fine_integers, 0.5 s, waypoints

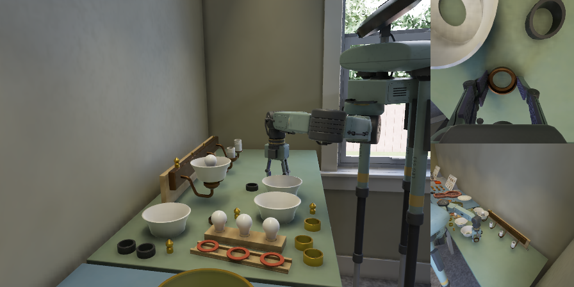R 501 -148 19, 0 0 -100, 64 -76 0, 57. Base. Camera 1040 1029 454, -23 -95 -21, -97 25 -5
50127,-14819,1929,-29495,-10769,-27,5687,0,0,0

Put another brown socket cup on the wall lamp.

50273,-16013,3819,-29497,-10770,-43,5163,1,6,0
